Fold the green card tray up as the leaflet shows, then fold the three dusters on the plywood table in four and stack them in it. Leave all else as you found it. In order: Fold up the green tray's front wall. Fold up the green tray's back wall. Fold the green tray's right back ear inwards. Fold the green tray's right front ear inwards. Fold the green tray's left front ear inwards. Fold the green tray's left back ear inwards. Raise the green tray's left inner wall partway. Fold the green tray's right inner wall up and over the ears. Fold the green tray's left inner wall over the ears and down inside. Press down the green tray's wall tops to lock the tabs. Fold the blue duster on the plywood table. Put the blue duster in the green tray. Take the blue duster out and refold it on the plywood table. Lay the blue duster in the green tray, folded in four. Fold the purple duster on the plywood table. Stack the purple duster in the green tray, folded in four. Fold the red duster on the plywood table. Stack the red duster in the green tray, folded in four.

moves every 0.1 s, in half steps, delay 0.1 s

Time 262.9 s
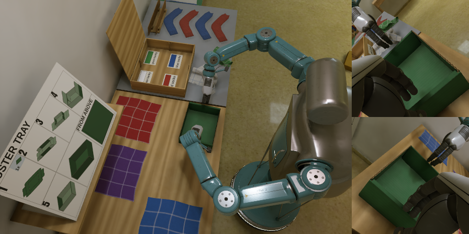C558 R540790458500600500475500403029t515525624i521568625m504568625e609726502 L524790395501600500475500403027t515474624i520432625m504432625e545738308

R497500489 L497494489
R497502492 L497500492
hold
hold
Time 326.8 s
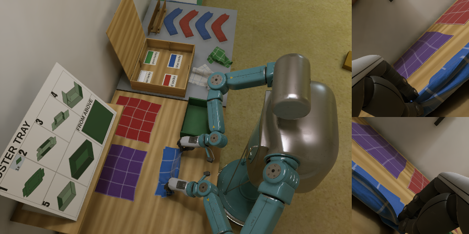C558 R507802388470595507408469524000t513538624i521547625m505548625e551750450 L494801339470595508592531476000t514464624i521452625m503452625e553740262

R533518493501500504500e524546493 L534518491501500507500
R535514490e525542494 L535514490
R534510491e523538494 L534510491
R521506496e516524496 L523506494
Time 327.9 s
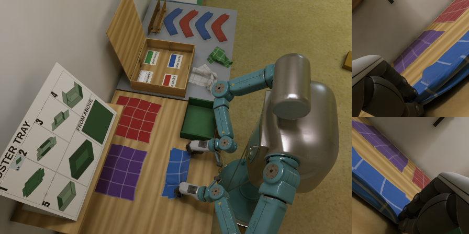C558 R517806385467594508409466523000t513538624i521547625m505548625e558763449 L504806336467594508591534476000t514464624i521452625m503452625e558741260

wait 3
R501498499500500497500t505523490i498485492m499494495 L500498500500500497500t504473489i498516492m502505497
R503496500497500494500t503508497i499502500m499505499 L503496500499500493500t502488495i500501498m501494499
R503496500499500496500t502491500i500515501m499513500 Lt501506499i500486501m501485500
Rt502485501i500519501m500518501 Lt501513500i499484500m500481501
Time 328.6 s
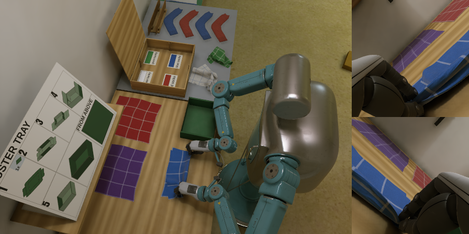C558 R517806385469595508408468523000t513538623i521548625m504548624e558762449 L505806336468594508592533476000t514464624i521452625m504451625e558740260

Rt503482501i500519500 Lt501516501i499480500m500482501
Rt501490501m500511501 Lt500510501i500487500m500491501
Ri500505500 Lt500503500i500494500
hold
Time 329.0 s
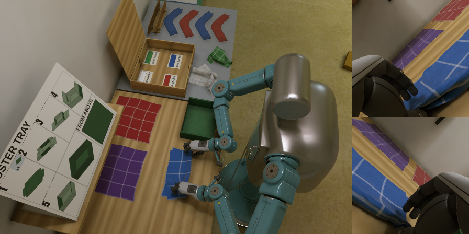C558 R518806385470595508408469524030t515523624i521569625m504567625e558762449 L505806336470595508592531476031t515477624i521431625m504430625e558740260

Rt500501500
hold
hold
R514498497497500492500t499498500i500502500m500503500 L514498494497500489500t500503500i500497500m500497499
R528496494496500482500t499492500i500507500m500508500 L528496489494500477500t500507500i500492500m500492499
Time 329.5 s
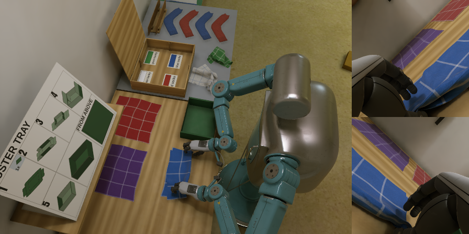C558 R518806385470595508408469524032t516524624i521570626m504570626e558762449 L505806336471595508592530476032t515477624i521430625m504430626e558740260

R531494494496500479500 L528492489494500475500m500493500
R524490496496498479500 L521490490493502476500
R517482497494494480500 L511482491493510479500
R511474500496488482500 L504474490494516483500
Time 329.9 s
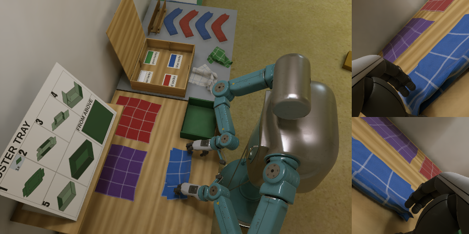C558 R524804384485599504404485523047t515516624i521577626m504578626e558763449 L511804333488599503596512474046t515483624i521422625m504423625e559735258

R506466500497484483500 L499468490497520486500
R501464501497482486500e486474520 L496464490497522489500
R500466503500476492500 L496466490497526492500
R501468504501472496500 L494468492499528496500
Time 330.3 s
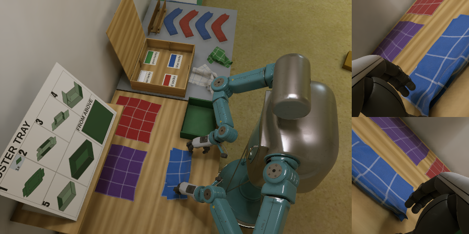C558 R526797384496600500401496512047t515516624i521577626m504578626e557760453 L511797331498600501591502459046t515484624i521422625m504423625e561729256

R501468504500470497500 L493470490500528500500
R501470504499468499500 L490470490500528500500
R500470506500468500500 L486470492500530500500
R500470506500470500500 L483470492500530500500
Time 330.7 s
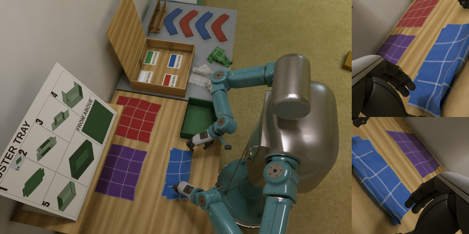C558 R526792385497600500400497492047t515516624i521577626m504578626e555755460 L510792329499600501582501443046t515484624i521422625m504423625e565723254

R500472506500470497500 L482470493500530500500
R499472507500470497500 L482472493500530500500
R499472507500468497500e499470533 L479472493500530500500
R500474506500470500500e499470530 L477474494500528500500
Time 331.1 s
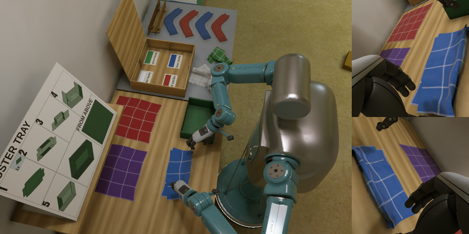C558 R526785386498600500406498467047t515516624i521577626m504578626e555750466 L506784328499600501566502425046t515484624i521422625m504423625e566721254

R500484506500482500500 L486484497500518500500
R500494503 L494494500
hold
hold
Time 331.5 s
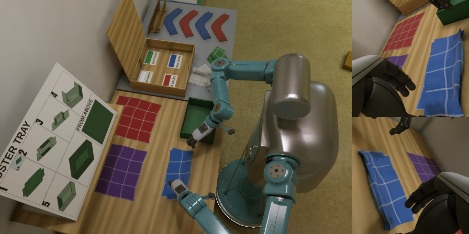C558 R526782387499600500410499457047t515516624i521577626m504578626e555746471 L503781327499600501558502418046t515484624i521422625m504423625e564722254

hold
L494510508500514500500
L487518516500530500500
L484524521500536500500
L484526521500536500500
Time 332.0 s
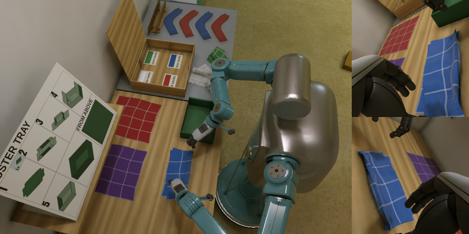C558 R526782387499600499410499457047t515516624i521577626m504578626e555746471 L502783329499600501549502413046t515484624i521422625m504423625e561724256

L486530520500536500500e460526523
L486534517500536500500e459520524
L487536516500536500500e460524526
L487538516500534500500
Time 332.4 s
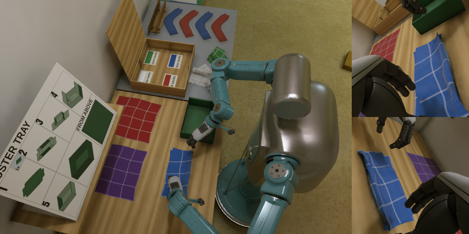C558 R526782387499600500410499457047t515516624i521577626m504578626e555746471 L499790333500600501524502403046t515484624i521422625m504423625e553729260

L490540516500528500500
L492544514500524500500
L490548513499520501500
L492550511499514501500
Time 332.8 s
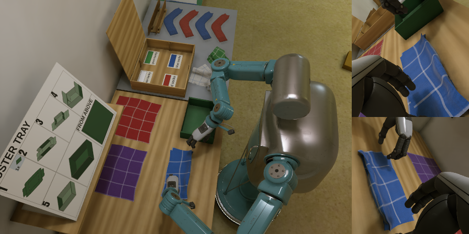C558 R526782387499600499410499457047t515516624i521577626m504578626e555746471 L497798336500600502503502400046t515484624i521422625m504423625e546736266

L496532507500508500500
hold
L500500500
hold
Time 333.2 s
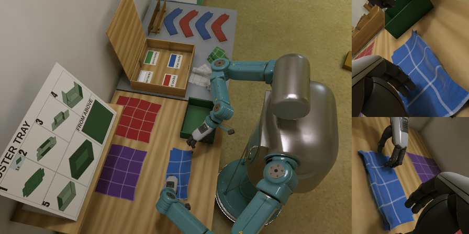C558 R526782387499600499410499457047t515516624i521577626m504578626e555746471 L495805338500600502495502400046t515484624i521422625m504423625e543740269

hold
L500508500
L499516499
L499516499
L500512500
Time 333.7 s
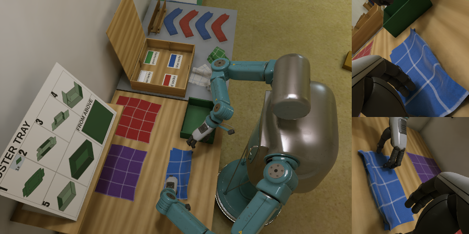C558 R526782387499600499410499457047t515516624i521577626m504578626e555746471 L495807338500600501496501400046t515484624i521422625m504423625e543740269

L501508501
L500506500
hold
L500504500t500501501
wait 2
L494504503500504500500t499501500
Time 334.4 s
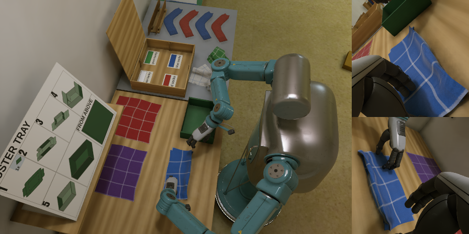C558 R526782387499600499410499457047t515516624i521577626m504578626e555746471 L495808338500600501496501400046t516484625i521422625m504423625e543741270

L492504506500506500500
L489504506501508499500
L489504506501508499500
L487504507501508501500
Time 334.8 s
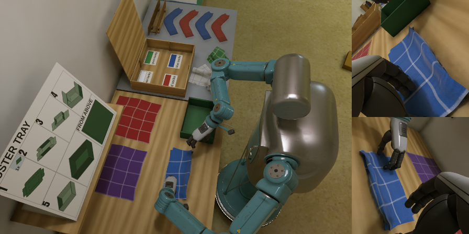C558 R526782387499600499410499457047t515516624i521577626m504578626e555746471 L494808339500600501492501400047t516485625i521422625m504423625e542742271

L487504507501508501500
L487504507501508499500t498499500
L487504507501508499500
L489504506501508501500
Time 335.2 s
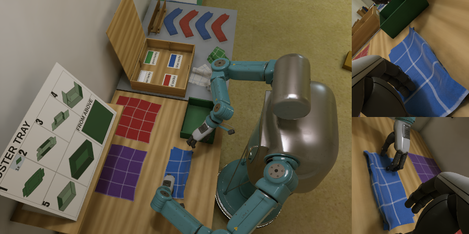C558 R526782387499600499410499457047t515516624i521577626m504578626e555746471 L492808340500600502487502401048t516485625i521422625m504423625e539743274

L490504507501508501500
L493504504
L496504501501502499500t499499500
Lt499498500
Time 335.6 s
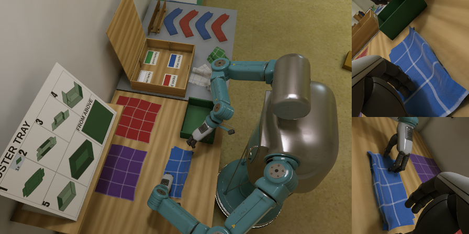C558 R526782387499600499410499457047t515516624i521577626m504578626e555746471 L490808341500600502482502402047t515485624i521422625m504423625e537744277

hold
hold
R494504492500488500500 L500488500
R490508482500476500500 L500474500
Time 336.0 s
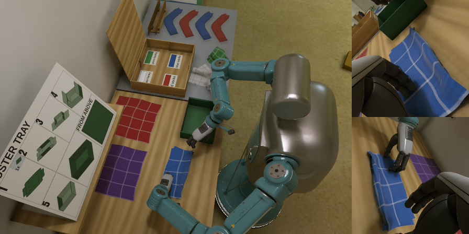C558 R526782387499600499410499456047t515516624i521577626m504578626e555746471 L490808341500600502482502402047t515484625i521422625m504423625e537744277

R487510479500470500500 L499468501
R487510476500470500500 L499476501t501501500
R486512475499470501500 L499484504
R483514475499470501500 L497490511
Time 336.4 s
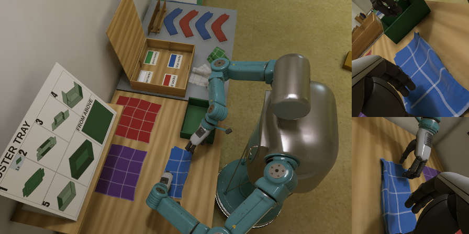C558 R524784382499600500422499438047t515516624i521577626m504578626e554746470 L489803342500600502482502402046t515483625i521422625m504423625e537742276

R482516473499470499500 L496494521500502500500
R482518470499470499500 L494496528
R480520466500470500500 L494496534e482496521
R476522465499470501500 L494496537
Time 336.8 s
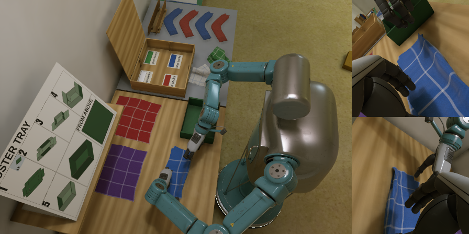C558 R520788376499600499437499422047t515516624i521577626m504578626e553746467 L488801346501600502481502402047t515484625i521422625m504423625e535742278

R474522463499470501500 L493496541499500501500
R476528465500470500500 L496500541
R474528466500470500500 L497498540
R474530466500470500500 L501498535500502500500
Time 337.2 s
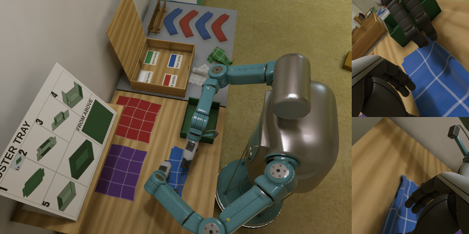C558 R514793368500600499456499410047t515516624i521577626m504578626e551745459 L487801355500600502481502402047t515484625i521422625m504423625e532742283

R477532469499472501500 L506502531
R479534473499476501500 L509508528
R480536477500480500500 L511514525
R483536480500484500500 L511516523
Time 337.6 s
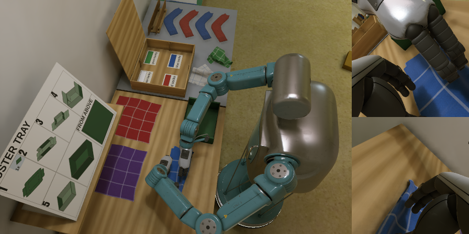C558 R509800362500600498474498403047t515516624i521577626m504578626e550747450 L489802361500600501480501402047t515484625i521422625m504423625e529743287

R491524489499490501500 L507512513
R497508497
hold
L500500500
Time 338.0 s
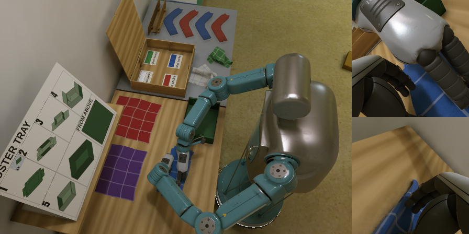C558 R508804360500600498480498402047t515516624i521577626m504578626e550749444 L490803364500600501480501402047t515484625i521422625m504423625e529745289

hold
R500506500503500500500 L500504500
R497514500 L501514499
R497518500 L503520500503500500500
R500518500 L501520501
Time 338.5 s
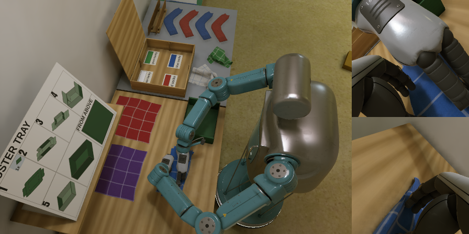C558 R507806360500600499480499402047t515516624i521577626m504578626e550750443 L490805363500600502480502402047t515484625i521422625m504423625e529745289

R500514500 L500514500
R500510500 L500510500
R500508500 L500508500
R500508500 L500506500
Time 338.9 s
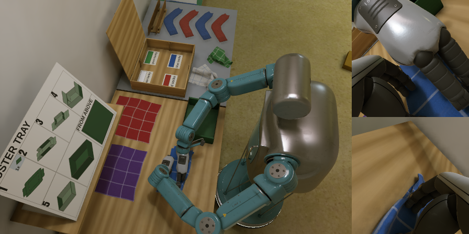C558 R507808360500600499480499402047t515516624i521577626m504578626e551751443 L490808364500600503480503402047t515484624i521422625m504423625e530747289

Rt501500500i501501500 L500506500
hold
Rm501500500
Lt500499500
Ri500501500
Rt500503500i500497500m500497500 Lt500497500i500503500m500503500
Rt500505500i500495500m500495500 Lt500495500i500505500m500505500
Lm500505500
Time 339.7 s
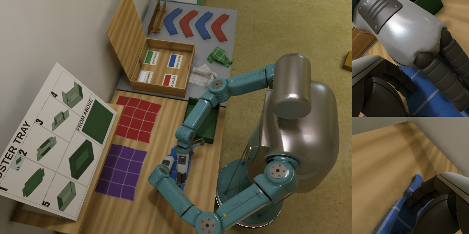C558 R507808360499600499480499402047t515516624i522577625m504578625e551751442 L490808364500600502480502402047t515485624i521422625m504423625e530747289

Ri500495500m500495500 Lt500495500i500504500m500505500
Rt500504500i500495500m500495500 Lt500495500i500504500m500505500
Rt500504500i500495500m500495500 Lt500495500i500504500m500505500
Rt500504500i500494500m500495500 Lt500495500i500504500m500505500
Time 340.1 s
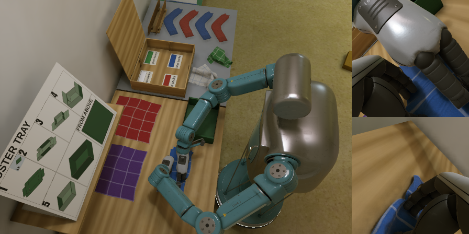C558 R507808360499600499480499402038t515518624i522571626m504572625e551751442 L490808364500600502480502402037t515481625i521428625m504429625e530747289

Rt501505500i500494500m500495500 Lt500495500i500504500m500505500
Ri500494500m500495500 Lt500494500i500504500m500505500
Rt501505500i500494500m500495500 Lt500494500i500504500m500505500
Rt500505500i500494500m500495500 Lt500494500i501504500m500506500
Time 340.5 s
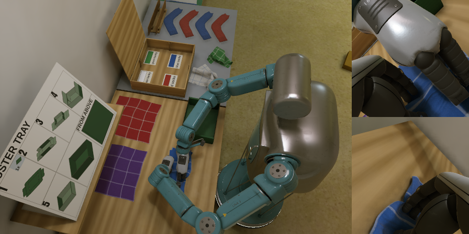C558 R507808360499600499480499402029t515522624i522565626m504566625e551751442 L490808364500600503480502402028t515477625i521433625m504435626e530747289

Rt500505500i500494500m500495500 Lt500494500i501504500m500506500
Rt500505500i500493500m500495500 Lt500494500i500504500m500506500
Rt501506500i500493500m500495500 Lt500494499i500504500m500506499
Rt501506500i500493500m500495500 Lt500493499i500505500m500506499
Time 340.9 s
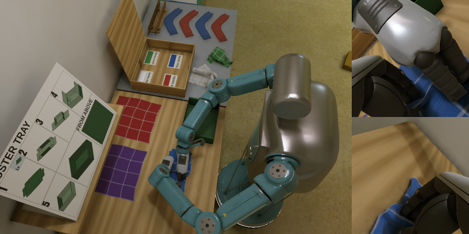C558 R507808360499600499480499402020t515525625i522559626m504560625e551751442 L490808364500600503480503402017t515472625i521437625m504441626e530747289

Rt501506500i499492499m500495500 Li500505500m500506500
Rt500506500i499492498m500494500 Lt500495500i500505500
Rt500507500m500494500 Lt500495500i500505500m500505500
Rt500507500m500494500 Lt500494500i500505500m500501499
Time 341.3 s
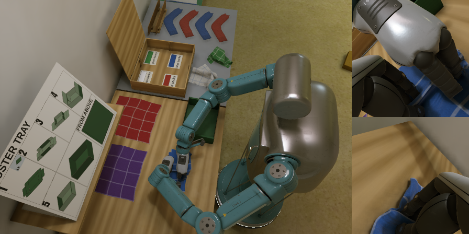C558 R507808360499600499480499402006t515531625i521550626m504554626e551751442 L490808364500600503480503402006t515467625i521444625m504447626e530747289

Rt501504499i500499500m500498499 Lt500498499i500505500
Rt502515495i499491496m500495497 Li500506499
Rt503526490i498484493m500491495 Li500507498
Rt504533486i497479490m501488494 Lt501485496i499508497m501504498
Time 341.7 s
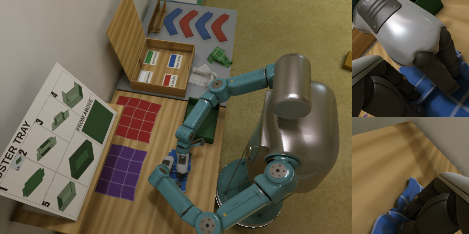C558 R507808360499600499480499402002t515533625i521549625m504551626e551751442 L490808364500600503480503402005t515467625i522447626m504447626e530747289

Rm501489494 Lt502475492i498513494m501508497
Lt503467487i497518491m501510495
hold
hold
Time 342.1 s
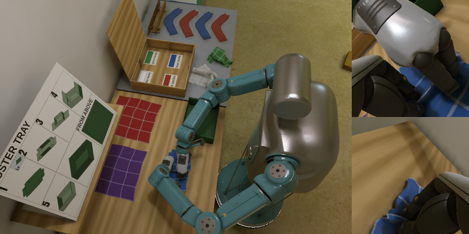C558 R507808360499600499480499402000t515533625i522547624m503550626e551751442 L490808364500600503480503402001t516464625i522449626m504447626e530747289

Rt504533486 L499508499
hold
Lm500511495
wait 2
Li497519490m501511494
hold
R501500501e496492504 L497498497
R503482500 L499482499497500500500
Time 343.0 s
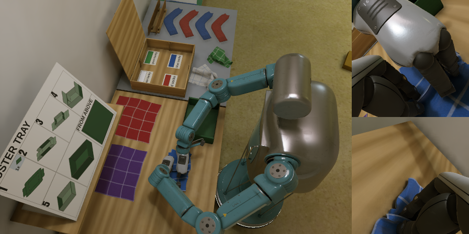C558 R507808360499600499480499402000t514533625i522547625m502549625e551751442 L490808364500600503480503402000t516463625i521448626m504448626e530747289

R503466500 L499466499
R503458500 L500456500
R504458501 L500456500e493472493
R506458503499500499500 L500456503e494474494
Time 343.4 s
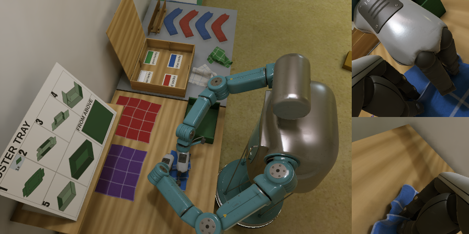C558 R508802360499600499480499402000t514534625i522547625m502549625e549748444 L490802364500600502480502402000t516462624i521447626m505448625e529745288

R507456504 L501456504
R508458506e492474517 L506456506
R508460506e489464517 L506460506
R509462508e490462518 L504462507
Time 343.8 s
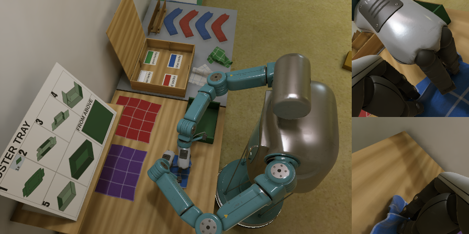C558 R509794361500600498480498402000t514534625i522547625m502549625e548743447 L491794364500600502480502402000t516462624i521447626m505448625e529740287

R511464508 L507462510
R513466510 L509462511
R514466514500502500500 L510466516
R517468517 L511466517
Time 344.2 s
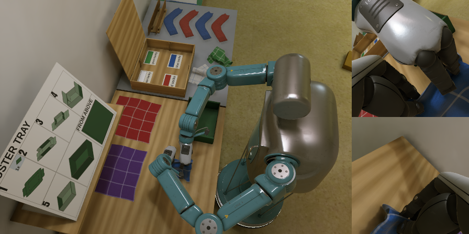C558 R511785363500600498480498402000t514534625i522547625m502549625e547737451 L493785367500600502480502402000t516462624i521447626m505448625e528737286

R520470520 L516468521500502500500
R521470521 L517468523
R521472524 L520470525
R524472527 L520472528
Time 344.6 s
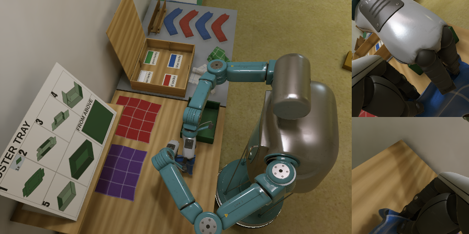C558 R514779367499600498479498402000t514534625i522547625m502549625e547734457 L497778371500600502479502402000t516462624i521447626m505448625e527735287

R527474530 L523474531
R528476531501502499500 L524474532500502500500
R523482523 L518480524
R511492511 L509490511
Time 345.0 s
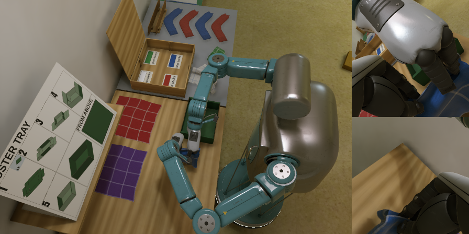C558 R519774372499600498479498402000t514534625i522547625m502549625e548731465 L501773376500600502479502402000t516462624i521447626m505448625e525734290

hold
L497500500
hold
R503500500
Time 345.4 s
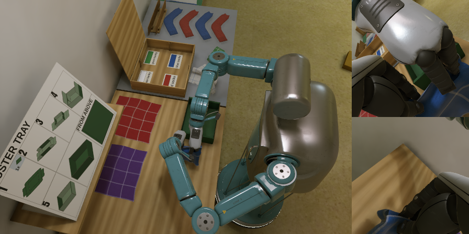C558 R521772375499600499479499402000t514534625i522547625m502549625e549730466 L503772378500600502478502402000t516462624i521447626m505448625e524733291

hold
hold
hold
hold
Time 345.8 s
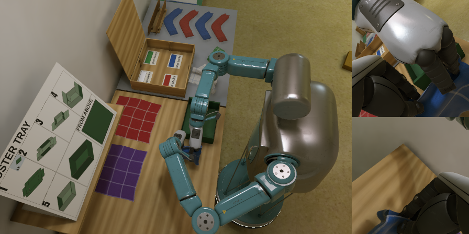C558 R521772375499600499479499402000t514534625i522547624m502549625e549730466 L503772378500600502478502402000t516462624i521447626m505448625e524733291

hold
hold
hold
hold
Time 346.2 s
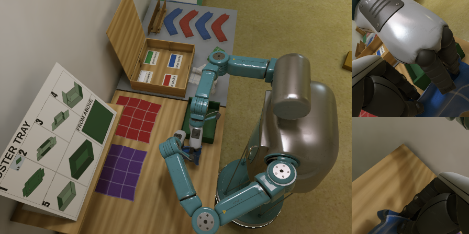C558 R521772375500600499479499402000t514534625i522547624m502549625e549730466 L503772378500600502478502402000t516462624i521447626m505448625e524733291

hold
hold
hold
hold
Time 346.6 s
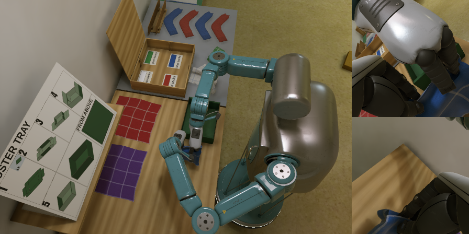C558 R521772375500600499479499402000t514534625i522547624m502549625e549730466 L503772378500600502478502402000t516462624i521447626m505448625e524733291

hold
hold
hold
hold
